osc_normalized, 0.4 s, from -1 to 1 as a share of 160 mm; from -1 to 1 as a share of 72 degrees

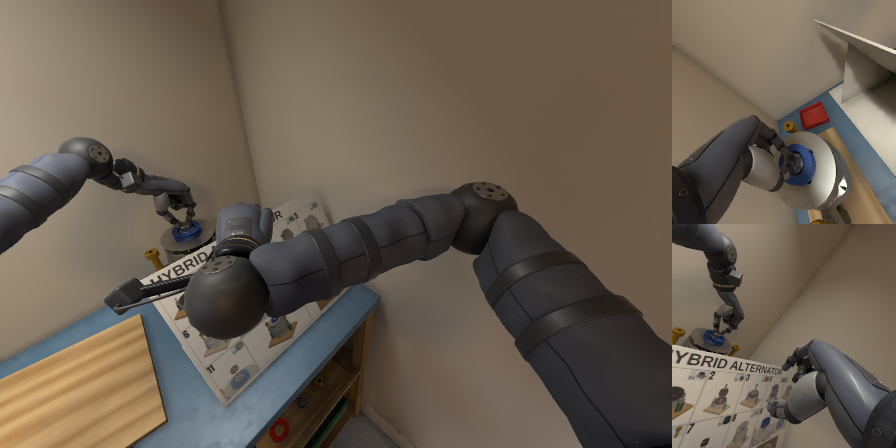R 497 111 314, 57 7 -82, 81 9 57, 32, tips 15 14 124, 15 79 126, 6 44 74, -10 40 66, -21 39 59. L 706 312 225, 0 0 -100, -77 64 0, 3, tips 18 -34 123, 17 -59 124, 6 -44 66, -10 -42 57, -22 -41 52. Base. Camera 138 -9 616, 79 -8 -60, -10 -99 0

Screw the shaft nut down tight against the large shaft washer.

[0.000, 0.000, 0.000, 0.000, 0.000, 0.000, 0.33, 0.000, 0.000, 0.000, 0.000, 0.000, 0.000, 0.000, 0.000, 0.000, 0.000, 0.000, 0.000, 0.000, 0.000, 0.000, -0.001, -0.002, 0.015, 0.002, 0.001, 0.466, 0.62, -0.003, 0.049, 0.009, -0.008, -0.059, 0.010, 0.000, 0.003, 0.036, 0.000, 0.003, 0.021, 0.003, 0.005, 0.021, 0.000, 0.000, 0.000]
